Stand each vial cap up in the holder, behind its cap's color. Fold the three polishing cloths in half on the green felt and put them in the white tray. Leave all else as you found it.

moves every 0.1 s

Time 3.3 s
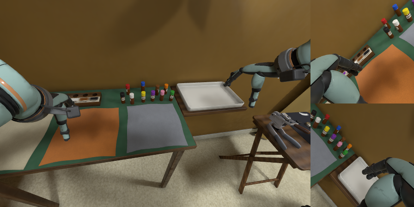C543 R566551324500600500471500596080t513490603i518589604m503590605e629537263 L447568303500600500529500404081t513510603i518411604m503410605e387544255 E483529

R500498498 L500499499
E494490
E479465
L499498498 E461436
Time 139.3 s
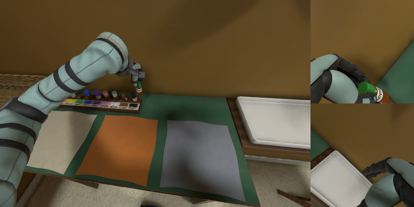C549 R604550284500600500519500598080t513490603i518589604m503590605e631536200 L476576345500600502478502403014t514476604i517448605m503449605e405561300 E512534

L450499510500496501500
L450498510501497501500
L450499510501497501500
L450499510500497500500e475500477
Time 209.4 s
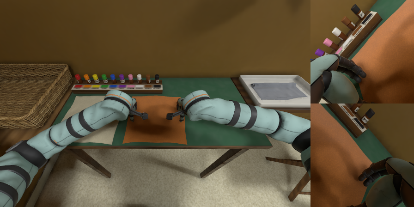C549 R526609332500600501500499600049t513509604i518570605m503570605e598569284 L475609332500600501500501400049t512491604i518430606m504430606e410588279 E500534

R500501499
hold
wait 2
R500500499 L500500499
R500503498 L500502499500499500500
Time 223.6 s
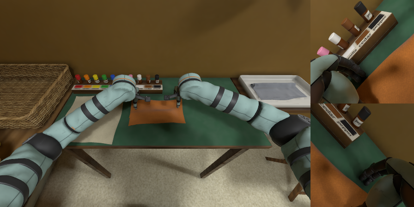C549 R526612354501600500500500600052t512507604i518572605m504572605e588570289 L476612352500600500501500400053t512494604i518429605m504428605e419586284 E500534

Rm500495500 L500500500t500493501
Rt501505500i500495500m500495500 L499500501t500493501i500505500m500505500
Rt501505500i500495500m500495500 L499500502i500505500m500505500
Rt501505500i500495500m500495500 L500501502t500495500i500505500m500505500
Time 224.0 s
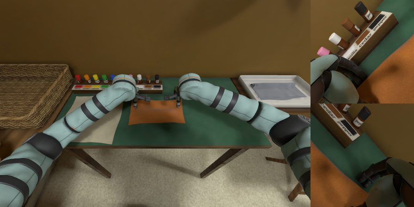C549 R525612354500600500500500600045t512508604i518566605m504565605e588570290 L476612352500600500501500400044t512492605i518435605m504434605e419586285 E500534

Rt501506500i500495500m500495500 L500501502t501500500i500504500m500505500
R501501501i500495500m500495500 L499501502t501500500i500504500m500505500
Ri500495500m500495500 L500501502i500504500m500505500
Rt501501500i500494500m500495500 L500500502t500499500i500504500m500505500
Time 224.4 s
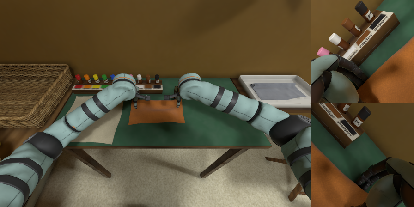C549 R526612354500600500500500600038t512509604i518560606m504559605e589570290 L476612353500600499501499400042t513495605i518441605m504441605e419586285 E500534

Ri500494500m500495500 L500500502i500504500m500505500
Ri500494500m500495500 L500500502t500498500i500504500m500505500
Ri500493499m500495499 L500500502t500498500i500504500m500505500
Ri500492499m500494500 Li500504500m500505500
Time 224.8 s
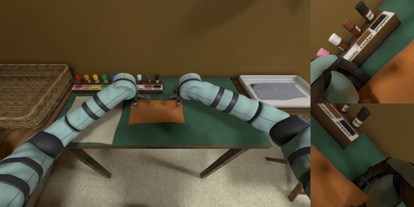C549 R526611354500600500500500600035t512508604i518558606m504553605e589570289 L476612354500600499501499400039t512497604i518445605m504447605e420585285 E500534

R500502498i500491499m500495500 L500500501i500504500m500505500
Rm500495500 L500500501i500505500m500505500
R500502499i500495500m500495500 L500501501i500505500m500505500
Ri500495500m500495500 Li500506500m500505500
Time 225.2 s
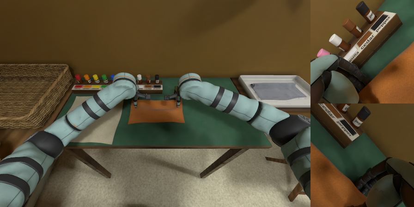C549 R526612354500600500500500600027t512509604i518549605m504547605e588570290 L476612355500600500501500400034t512497604i518449606m504452605e420585286 E500534

Ri500495500m500495500 Li500506500m500505500
Ri500493500m500495500 L500502499i500507499m500505499
R500503499i500493499m500495500 Li500508499m500505500
Ri500492498m500495500 Li500509498m500505500
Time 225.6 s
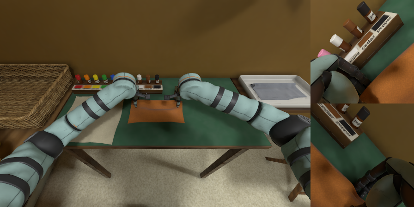C549 R526612355500600500500500600023t513507604i518545606m504541606e588570289 L476612355500600501501501400028t513496604i518451607m504458605e420585285 E500534

Rt500507500i499496499m500499499 Li500509498
R500502498t501515499i499494498m500497498 L501502498t500495500i499506498m500500499
Rt501523497i498490496m500494497 Lt501486499i498510496m500503498
Rt502527495i498487494m501493496 Lt501478498i498512495m500506497
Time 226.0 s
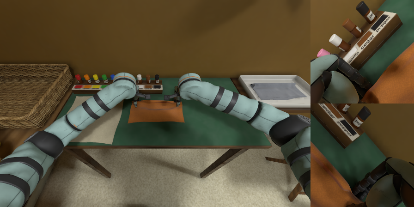C549 R526612354501600500500500600011t512515604i517538604m503539605e588570290 L476612355500600500501500400020t512494604i517461604m504461605e420585286 E500534

Rt502523495i499488494m501492497 L500501500t502473496i499512494m500508497
R500501499i499489494 Lt502476496i499509495
Rt501516495 Lt501482496
Rt502517495
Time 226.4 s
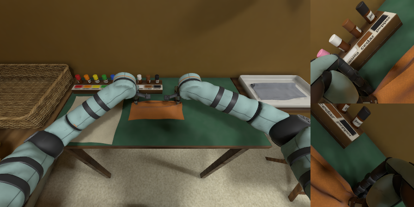C549 R526612354501600500500500600000t513524603i518536603m503537605e588570289 L476612355500600500501500400001t513480604i517467602m505465604e420585286 E500534

Rt502517495 Lt501482495
Rt502518495
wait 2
R500499498 L500499499
R500496497 L500496498
R501492497 L499492497
